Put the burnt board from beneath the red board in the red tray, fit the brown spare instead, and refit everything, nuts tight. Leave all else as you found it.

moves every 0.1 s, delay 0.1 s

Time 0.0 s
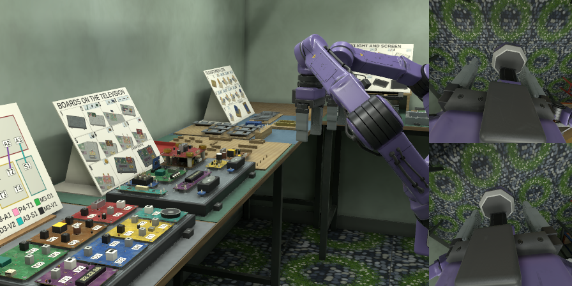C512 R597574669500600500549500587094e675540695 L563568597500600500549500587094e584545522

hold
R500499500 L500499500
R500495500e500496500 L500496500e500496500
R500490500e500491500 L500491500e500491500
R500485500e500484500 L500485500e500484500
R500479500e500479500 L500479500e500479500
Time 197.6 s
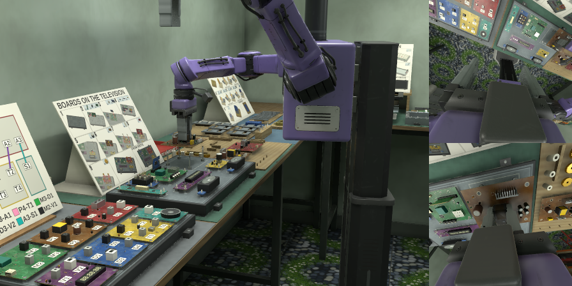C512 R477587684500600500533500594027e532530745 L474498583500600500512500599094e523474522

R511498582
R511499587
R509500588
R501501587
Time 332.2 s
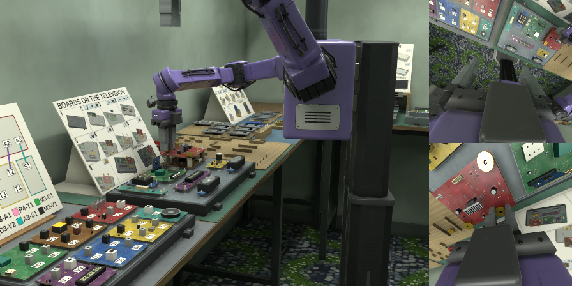C512 R463595674500600500431500428021e521538734 L475497584500600500512500599094e522474522

R501502498499581500500
R500502498499581500500e498489500
R500502498499581500500
R500502498499581500500e498488500
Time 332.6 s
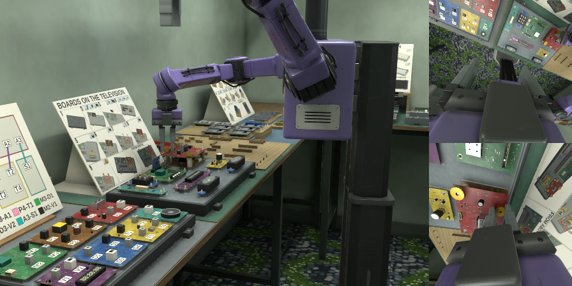C512 R463595674500600500400500506021e521534735 L475497584500600500512500599094e522474522

R500502498499581500500e498490499
R500502498499581500500
R500502499499581500500e498488499
R500502499500581500500e498488499
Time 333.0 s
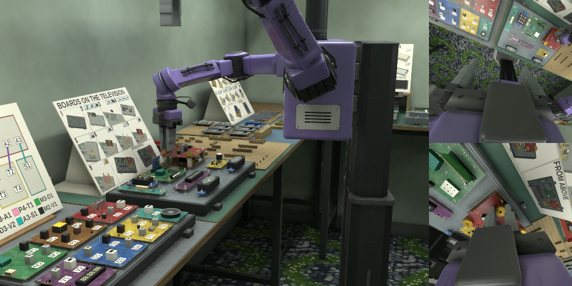C512 R463595674500600500440500580021e520530735 L475497584500600500512500599094e522474522

R499502499500581500500
R499502499500581500500e497489498
R499502499500581500500
R499502499500580500500e498490498
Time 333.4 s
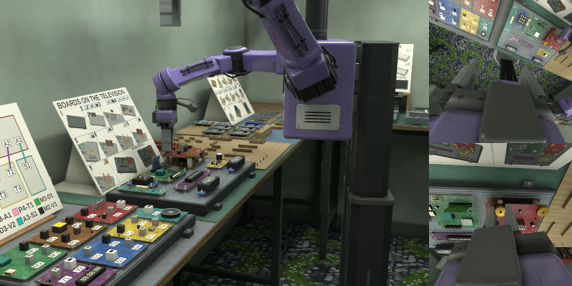C512 R463595674500600500522500598021e519526734 L475497583500600500512500599094e523474522

R499502499500573500500
R499502500500561500500
R500502500500541500500
R500502500500523500500
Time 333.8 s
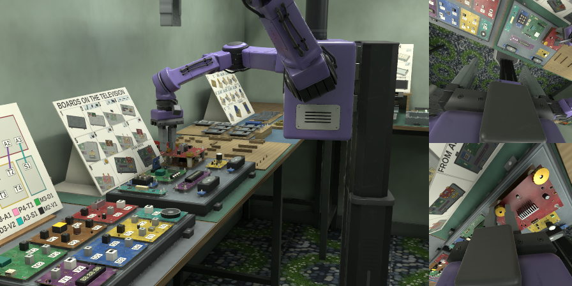C512 R463595674500600500585500553021e519522734 L475497583500600500512500599094e523474522

hold
hold
hold
hold
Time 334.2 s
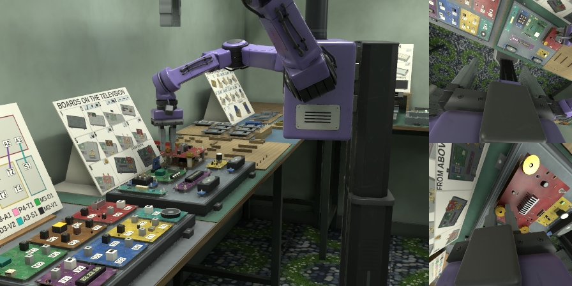C512 R463595674500600500594500535021e519521733 L475497583500600500512500599094e523474522

R500502500500500500512
hold
hold
R500500500
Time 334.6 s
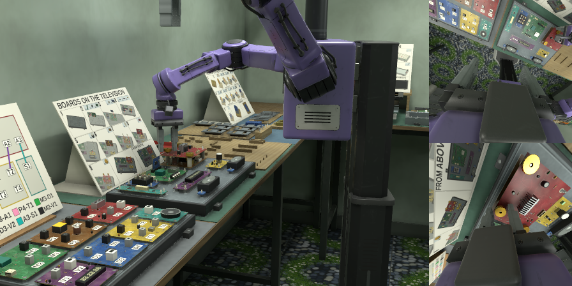C512 R463596674500600500594500535033e519521733 L475498583500600500512500599094e523474522

R500500500500492500500
R500500500500477500500e501508502
R500500500500457500500
R500500500500439500500e502515503
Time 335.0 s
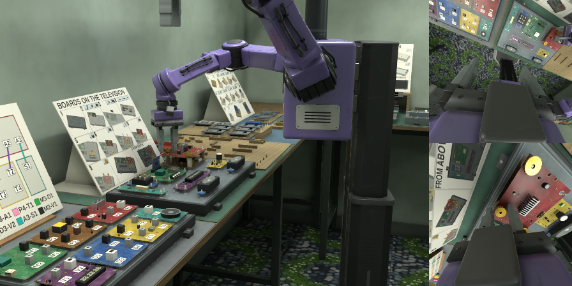C512 R463596674500600500591500541033e519521733 L475497583500600500512500599094e522474522

R500500500500427500500
R500500500500421500500e502514502
R500500500500418500500
R500500500500417500500e502516501
